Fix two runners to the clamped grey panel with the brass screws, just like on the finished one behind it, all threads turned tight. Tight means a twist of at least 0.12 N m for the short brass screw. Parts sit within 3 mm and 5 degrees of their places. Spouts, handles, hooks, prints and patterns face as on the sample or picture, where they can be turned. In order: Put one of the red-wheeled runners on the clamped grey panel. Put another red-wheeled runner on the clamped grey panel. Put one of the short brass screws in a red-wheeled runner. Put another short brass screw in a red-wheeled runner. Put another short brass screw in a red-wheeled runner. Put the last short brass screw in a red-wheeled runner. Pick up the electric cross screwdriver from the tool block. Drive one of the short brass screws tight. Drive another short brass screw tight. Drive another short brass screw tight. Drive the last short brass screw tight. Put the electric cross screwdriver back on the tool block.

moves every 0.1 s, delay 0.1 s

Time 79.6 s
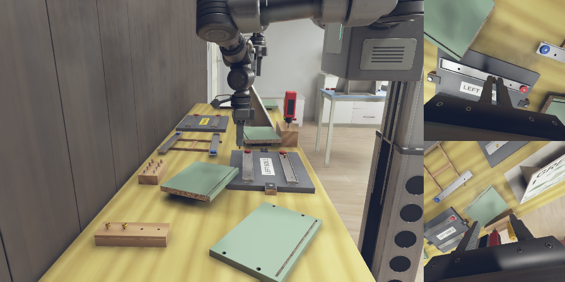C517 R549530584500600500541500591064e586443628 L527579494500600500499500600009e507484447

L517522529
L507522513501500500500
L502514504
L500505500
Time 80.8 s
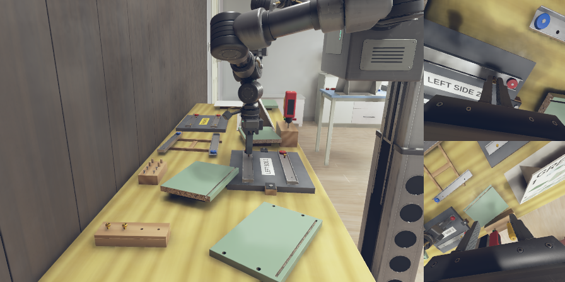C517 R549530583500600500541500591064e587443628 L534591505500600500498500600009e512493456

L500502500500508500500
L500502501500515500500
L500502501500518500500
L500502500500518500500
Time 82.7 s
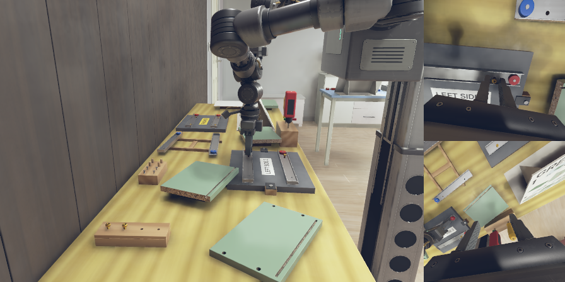C517 R549530584500600500541500591064e587443628 L534591504500600500525500597019e512492457

L483476475500496500500
L473479461500493500500
L467488451500491500500
L464497446500490500500
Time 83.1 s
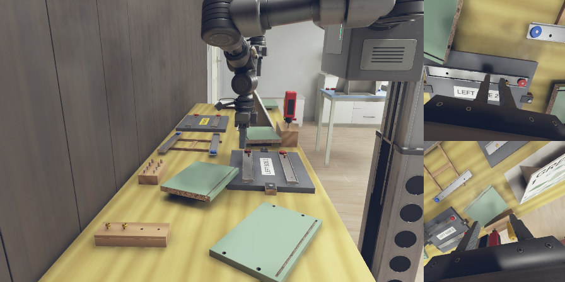C517 R549530584500600500541500591064e587443628 L525582493500600500518500598019e506484446

L463500445500489500500e489493443
L464500446500488500500
L464500446500488500500
L464500446500488500500
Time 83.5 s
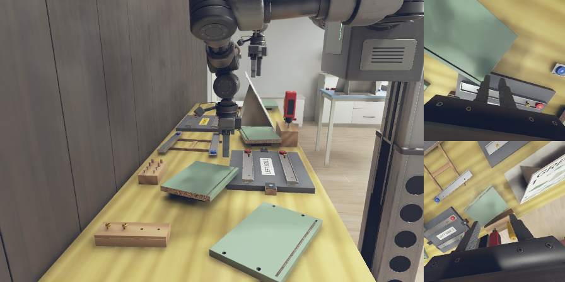C517 R549530584500600500541500591064e587443628 L510582469500600500501500600019e501481421

L463500446500488500500
L463500447500488500500e506493454
L463500446500488500500
L464500446500488500500
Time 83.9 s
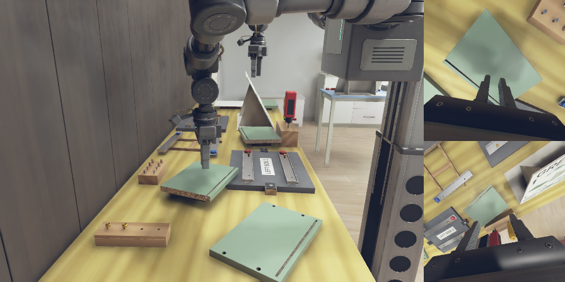C517 R549530583500600500541500591064e587443628 L494582446500600501483499599019e503479398

L464500447500488500500
L463500446499488500500
L463500446499488500500
L463500446500489500500e507499482
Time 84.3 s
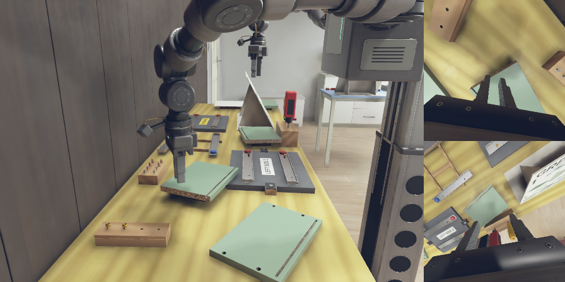C517 R549530583500600500541500591064e587443628 L476582420501600500464500593019e508478380

L463500447500489501500e506497488
L464500448500490501500e502502494
L467502451499493500500
L472504458499495500500
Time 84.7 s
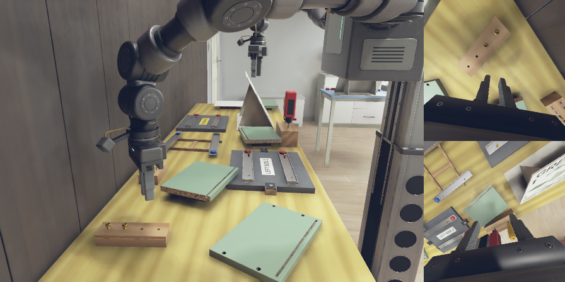C517 R549530583500600500541500591064e586443628 L461582398501600500451500587019e509479378

L477505469
L485505480
L493503491500500501500
hold
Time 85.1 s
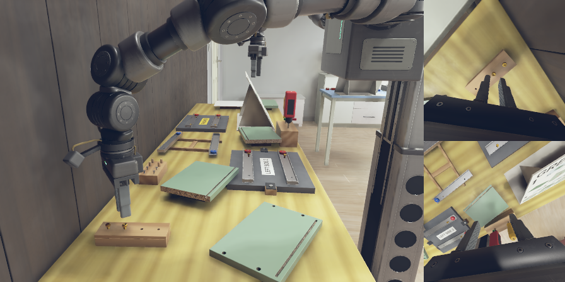C517 R549530583500600500541500591064e586443628 L454584388500600500449500586019e508483381

hold
hold
L501508500
L501516500
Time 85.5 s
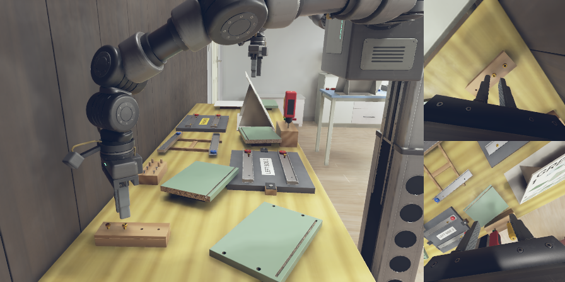C517 R549530583500600500541500591064e586443628 L454584388500600500449500586019e508483381

L501518500
L500514500
L500507500
L500502500
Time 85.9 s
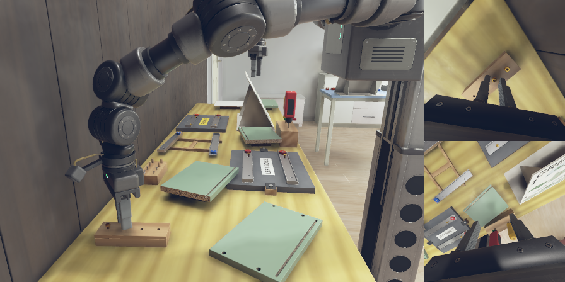C517 R549530583500600500541500591064e586443628 L454591388500600500449500586019e508488383

hold
L500500500500500500488
hold
hold
hold
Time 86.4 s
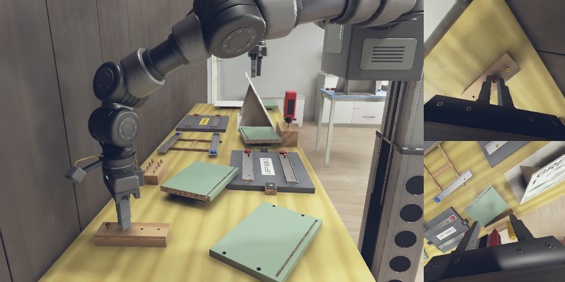C517 R549530583500600500541500591064e586443628 L454591388500600500449500586010e508489383

hold
hold
L500500500500500500497
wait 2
L500494500
L500488500
L500482500
L503478501
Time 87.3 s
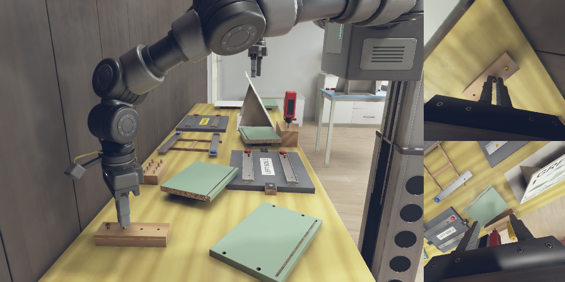C517 R549530583500600500541500591064e586443628 L454589388500600500449500586009e508487382

L515477509500502500500
L529480519500504500500
L542487527500505500500
L549493532500506500500
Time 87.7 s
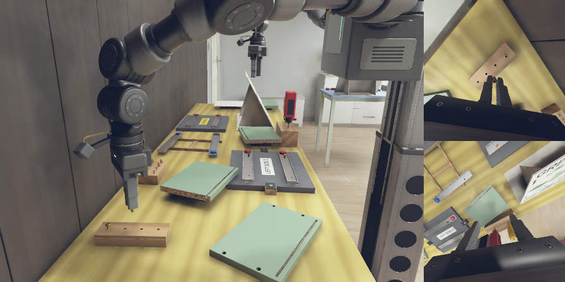C517 R549530583500600500541500591064e586443628 L462579393500600500452500588009e512477371

L553498535500507499500
L553500536500508499500
L553501536501508499500
L553500534501508499500e498501503
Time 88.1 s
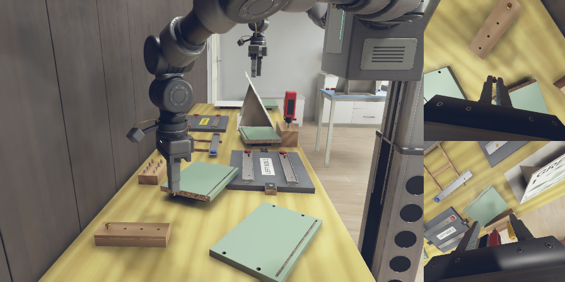C517 R549530583500600500541500591064e586443628 L482578406499600500461500592009e514476366

L554500535500508499500e494502510
L553500535500509499500e490503518
L554501536500509499500
L553501535500509499500
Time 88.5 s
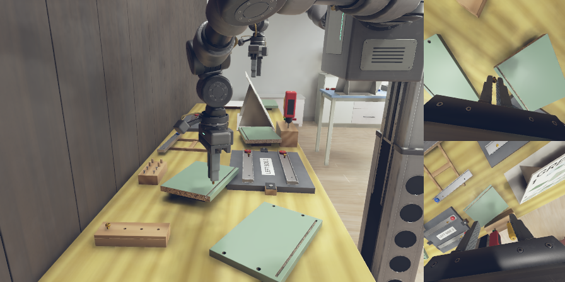C517 R549530583500600500541500591064e587443628 L504578421499600500472500596009e512477370

L553500535500508499500
L553500535500508500500
L553500535500508500500
L553501534500508499500e487512572
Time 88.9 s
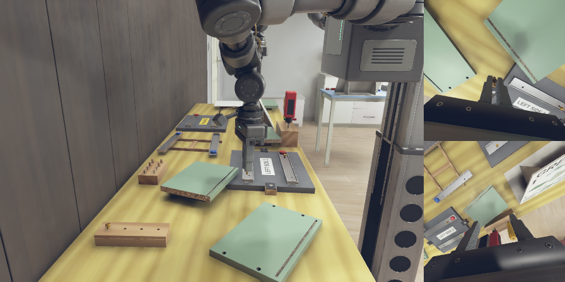C517 R549530583500600500541500591064e587443628 L527578436499600500485500599009e505481387

L552501535500507499500e491510582
L551502534500506499500e500505593
L547509531500504500500e508512590
L539516526500502500500e515521571
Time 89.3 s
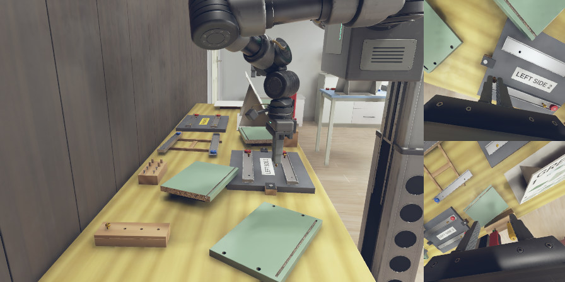C517 R549530583500600500541500591064e586443628 L550579451500600500495500600009e502485422

L526522516
L511521507
L503514501
hold
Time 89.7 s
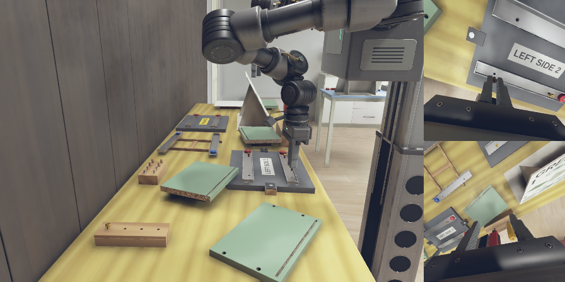C517 R549530584500600500541500591064e587443628 L561587459500600500497500600009e507495442

hold
hold
hold
hold
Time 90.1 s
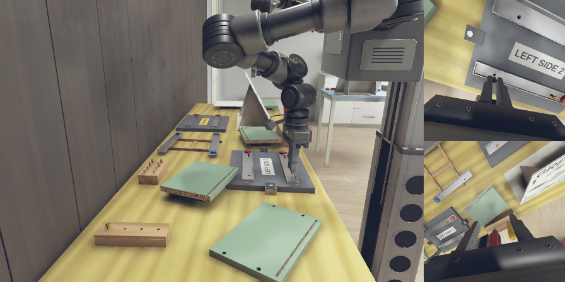C517 R549530584500600500541500591064e587443628 L561588459500600500497500600009e507497441

L500505499
L500509499
L500509500
L500507500
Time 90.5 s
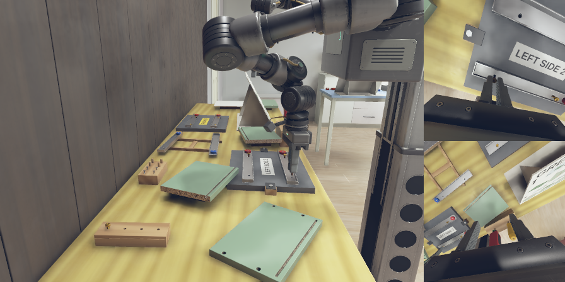C517 R549530583500600500541500591064e587443628 L561590459500600500497500600009e507498440

L500505500
L500504500500502500500
L500502500500508500500
L500502500500515500500
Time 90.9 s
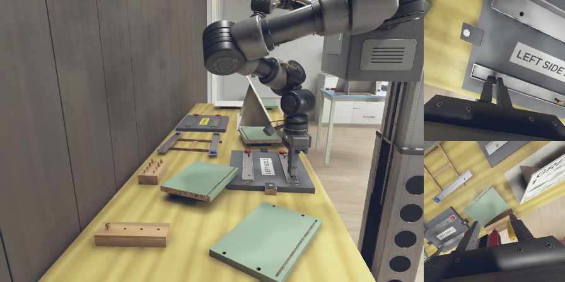C517 R549530584500600500541500591064e587443628 L561592459500600500498500600009e508501439

L500502500500518500500
L500502500500518500500
L500502500500511500500
L500502500500504500500
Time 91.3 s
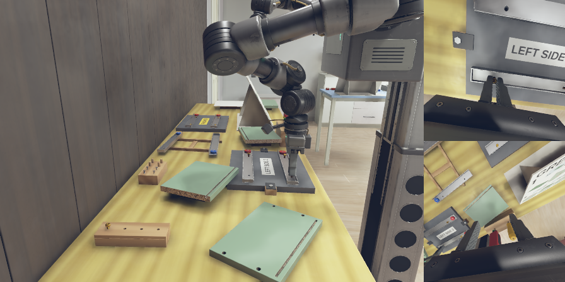C517 R549530583500600500541500591064e587443628 L561592459500600500522500598009e508501439

hold
hold
L500500500
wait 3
L500500500500500500510
hold
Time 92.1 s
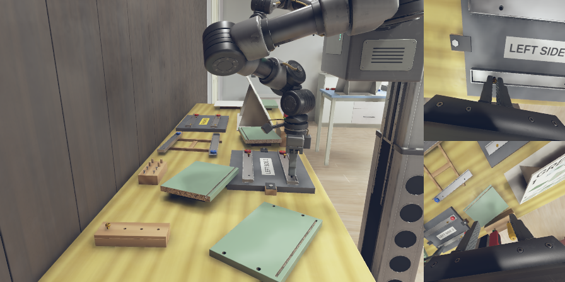C517 R549530583500600500541500591064e587443628 L561592459500600500525500597009e508501439

hold
hold
L500496499
L498488498500499500500
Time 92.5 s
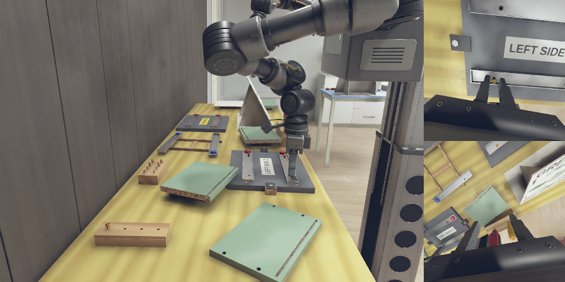C517 R549530584500600500541500591064e587443628 L561592459500600500525500597019e508501439

L491480494500494500500
L476477485500483500500
L462479477500473500500
L455488472500467500500
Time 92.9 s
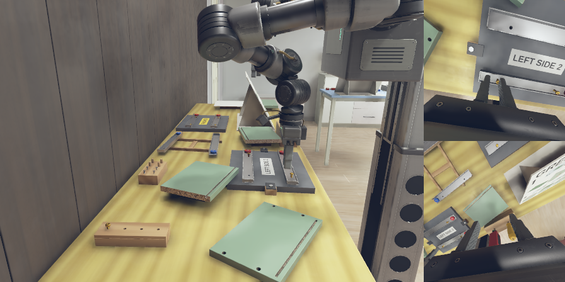C517 R549530584500600500541500591064e587443628 L554583455500600500508500600019e504493433

L453496471500463500500
L455500471500462500500
L456500473500462500500e507486439
L458500475500463500500e509487449
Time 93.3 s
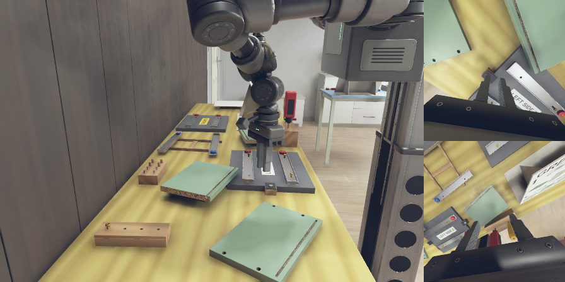C517 R549530583500600500541500591064e587443628 L535582442500600500455500589019e502484403

L458500475500463500500e511489456
L460500476500463500500e511492464
L460500476500463501500
L461500476500463501500
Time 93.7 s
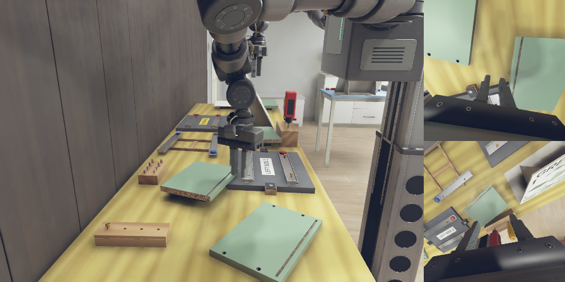C517 R549530583500600500541500591064e587443628 L517582432501600500415500552019e507479383

L461499476500463500500
L462500477500464500500
L461500476500463500500e507499486
L461500476500463500500e504498492
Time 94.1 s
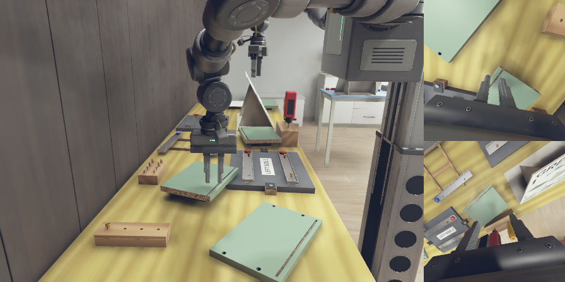C517 R549530583500600500541500591064e587443628 L500582422500600500400500500019e511478373

L459500475500463500500
L459500475500463501500
L459500475499463501500
L457499474500463500500
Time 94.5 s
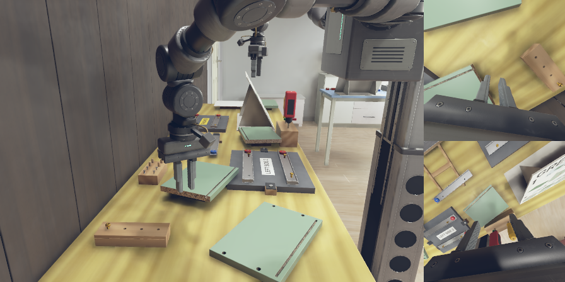C517 R549530583500600500541500591064e586443628 L483582411500600500416500447019e513478370

L455500473500463500500
L453500471500463500500
L451500471499465501500
L454503472499471500500e486509536
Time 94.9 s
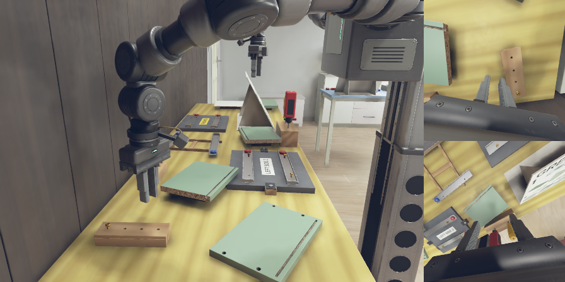C517 R549530583500600500541500591064e587443628 L463582399501600501457501410019e511482373

L458505475499478500500e485513546
L466505480499489501500e487521548
L477505487
L488502494
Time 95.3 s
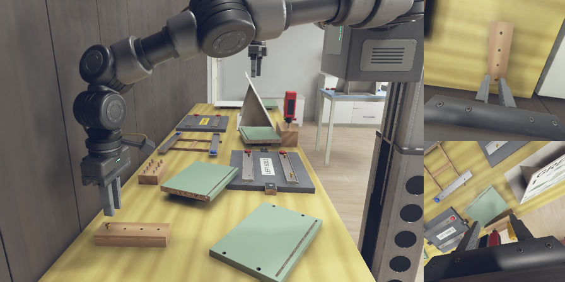C517 R549530584500600500541500591064e587443628 L447584389501600501482501402019e505489391

hold
hold
hold
hold
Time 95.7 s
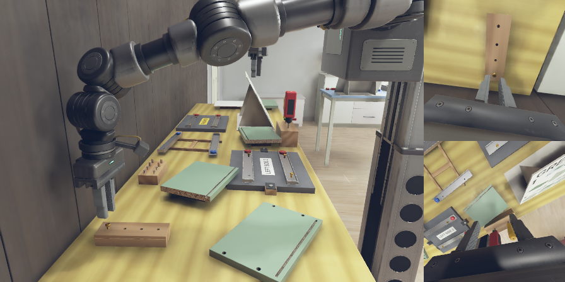C517 R549530583500600500541500591064e587443628 L445584388500600500482500402019e504493398

L500508500
L500515500
L501517500
L500514500
